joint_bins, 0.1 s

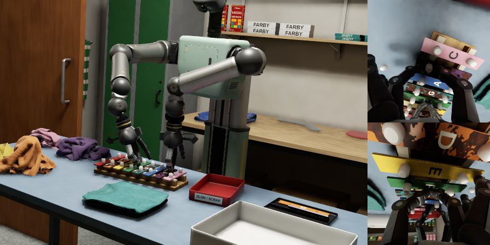R joints 90 2 -117 63 -48 31 -49, 556 84 860, -20 37 -91, -87 -49 -1, 0, tips 0 -5 141, 23 92 137, 0 4 144, -23 78 145. L joints 97 38 -118 105 -65 1 6, 485 198 863, -3 -2 -100, 87 49 -4, 23, tips 0 21 144, 23 -102 129, 0 -20 147, -23 -98 133. Torso joints 756. Base. Camera 1764 1395 1380, -73 -66 -19, -68 73 8

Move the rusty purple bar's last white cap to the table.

128 128 128 128 128 128 128 0 128 128 128 128 128 128 128 128 128 128 128 128 128 128 128 128 128 128 128 33 128 126 128 128 128 128 128 130 128 128 128 128 128 128 128 128
